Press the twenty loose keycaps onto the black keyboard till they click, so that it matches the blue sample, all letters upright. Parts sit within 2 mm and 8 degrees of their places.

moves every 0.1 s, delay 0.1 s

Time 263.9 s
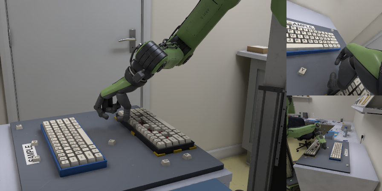C516 R480579456497600501406497533014t517526607i518567608m506543574r490541566e530535518

B500500544
B500500528
hold
R500500502
R500500501
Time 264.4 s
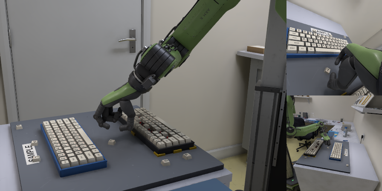C516 R483579444497600501403497524014t517526607i518567608m506543574r490541566e526535510

hold
hold
R496510497499500499500
R493520496499500498500
R494521496499500497500
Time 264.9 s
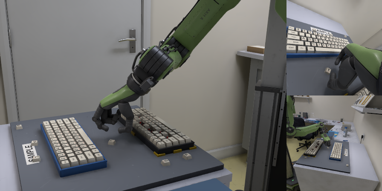C516 R481583443499600501403498524014t517526607i518567608m506543574r490541566e527536509

R497516498499500498500
R499509499
hold
hold
hold
hold
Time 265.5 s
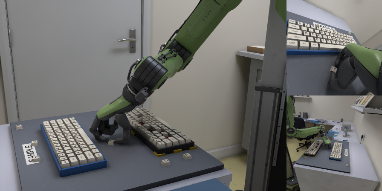C516 R480588442500600500403501524014t517526607i518567608m506543574r490541566e529538508

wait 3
Rt500504500i500495500
hold
Ri500495500
Rt500502500i501495500
Rt500502500i501495500
Rt500503500i501495500
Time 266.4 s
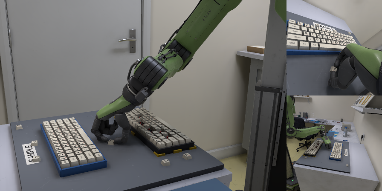C516 R480588442500600500403501524006t517531607i518560608m506543574r490541566e529538508

Rt500503499i500495499
Rt500500499i500498499
Rm500500499r500500499
Rm500500498r500500498
Rt500502499i500497499m500500497r500500498
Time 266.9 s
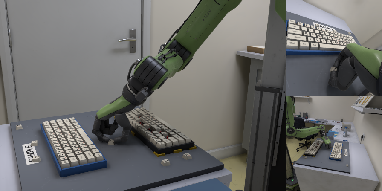C516 R480588442500600500403501524004t517531607i518558608m506543573r490541565e529538508

Rr500500498
hold
hold
R501498500t500502498i501496498m500500499r500500499
R501497500m500500498
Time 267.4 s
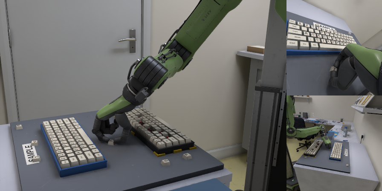C516 R480587442500600500403501524004t517532607i518558609m506543571r490541563e529537508

R500496500500499501500r500500499
R500495500r500500499
R500493500500499501500
R500493499500499501500
hold
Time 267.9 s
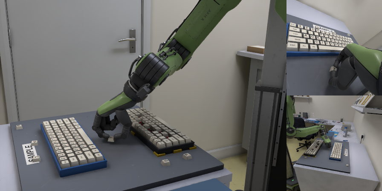C516 R480584442499600500403499523004t517532607i519558609m506543569r490541561e528536509

hold
R500499500
hold
R500499500
R500495500500499501500
R501490500500498502500
R503488502501495503500
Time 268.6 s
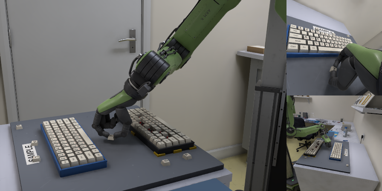C516 R480583442497600500402498522004t517532607i519558609m506543569r490541561e527535509

R507488505501492503500
R511491507500489503500
R515494508499487503500
R517496508499486502500
R518498508500486501500
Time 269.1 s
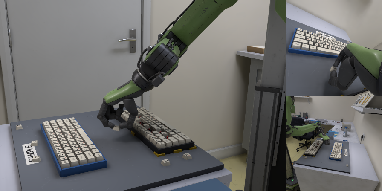C516 R485577446492600499400492503004t517532607i519558609m506543569r490541561e525527521

R519500509501486500500
R520501509501486499500
R521501509501486498500
R522502509501486497500
R522504509501486496500
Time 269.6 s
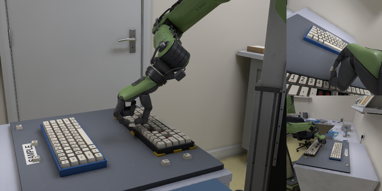C516 R495577451493600498403493477004t517532607i519558609m506543569r490541561e521514531

R522504509502487496500
R519504509502489496500
R515503507502491497500
R508502504501495498500
R503501502
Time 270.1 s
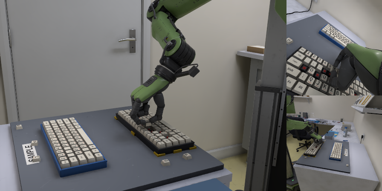C516 R505579455499600500410500457004t517532607i519558609m506543569r490541561e517504535

R501501501
hold
hold
R500503501501500500500
R500506501
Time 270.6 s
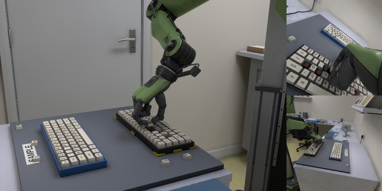C516 R505580455500600501410500457004t517532607i519558609m506543569r490541561e518505535

R500506500
R500504500500501499500
R500502500
hold
R500500500500500500500
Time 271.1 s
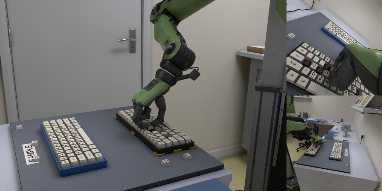C516 R505582455501600501409501458004t517532607i519558609m506543569r490541561e520507536

hold
hold
R499500499
R499499499
hold
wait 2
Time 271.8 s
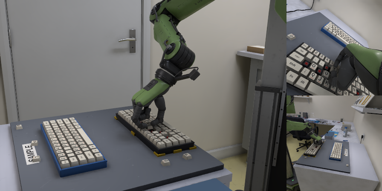C516 R505581455500600501409501458004t518532607i519558609m506543569r490541561e520507536

R500501500
R500502499
hold
hold
hold
R500500500t500501500i500498499
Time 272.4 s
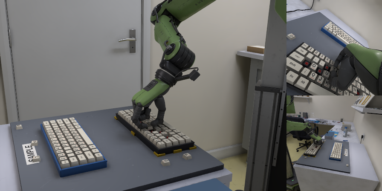C516 R505582455500600501409501458004t518532607i519558608m506543569r490541561e521508536

Rt500501500i500500501
Rt500498500i500502500
Rt500497500i500503500
Rt500495501i500505500
Rt500495500i499509500m500500501r500500501
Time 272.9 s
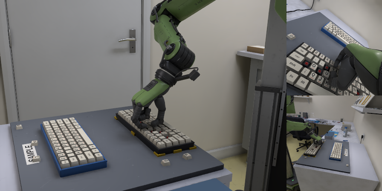C516 R505582455500600501409501458007t518529607i519560608m506543569r490541561e520508536

Rt500498500i499509500m500500503r500500503
Rt499499499i498507499m500500504r500500504
R501499501500499500500
R503497504498496497500t500500499i499500500m500500502
R505494505498492494500i500498500
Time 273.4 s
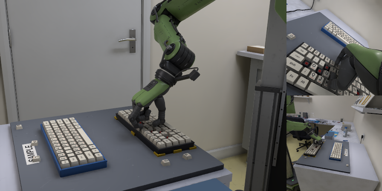C516 R505581456502600500410501456015t517526606i517570607m506543573r490541565e517503535

R507494506500492491500i500497500
R510496506504496490500r500500501
R511500504505498492500
R507502501503498495500
R503502502501498498500
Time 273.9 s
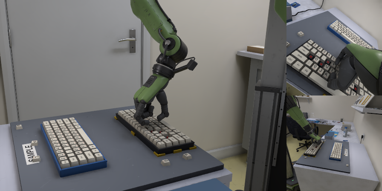C516 R510580458515599504416515449014t517526606i517567607m506543574r490541566e495476513

R501503502501498499500
R499504502500497499500
R498504500500497499500
R499504500499497499500
R499505501
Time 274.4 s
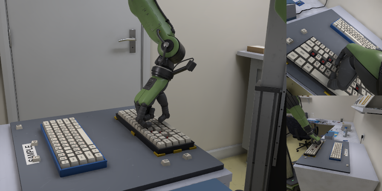C516 R510581459517599505418516445013t517526606i518566606m506543574r490541566e495477515

R499505502500498499500i499502503
Ri499503504
hold
R500503502500500499500i499505505
hold
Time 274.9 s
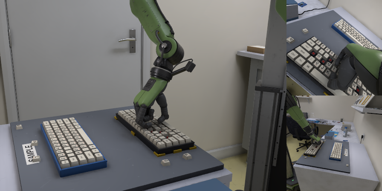C516 R509582458516599504419515443012t517527606i518564605m506543574r490541566e497479518

Ri499506505
Ri499507506
R498504503502501499500i498507506
R497503503i498508506
Ri498509506
